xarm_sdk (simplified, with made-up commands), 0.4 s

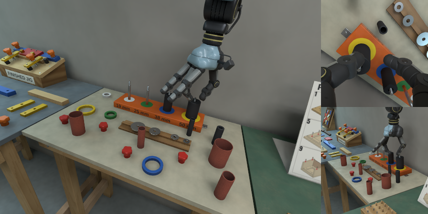R 586 -480 152, -2 3 -100, -47 88 4, 31, tips 0 -29 175, 30 120 161, 0 25 177, -30 120 161. Camera 49 -370 384, 87 2 -49, 9 -99 12
arm.set_servo_cartesian([585.6, -480.0, 152.1, 177.9, 0.1, -151.9])
arm.set_gripper_position(173)
arm.move_thumb(0.0, -29.1, 175.5)
arm.move_index(30.3, 120.1, 161.1)
arm.move_middle(0.0, 25.2, 177.2)
arm.move_ring(-30.3, 120.1, 161.2)

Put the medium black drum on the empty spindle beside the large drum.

arm.set_servo_cartesian([527.4, -555.4, 128.4, 177.8, -0.4, -151.4])
arm.set_gripper_position(191)
arm.move_thumb(0.0, -29.9, 176.3)
arm.move_index(30.3, 124.0, 157.4)
arm.move_middle(0.0, 27.5, 177.7)
arm.move_ring(-30.3, 124.0, 157.4)
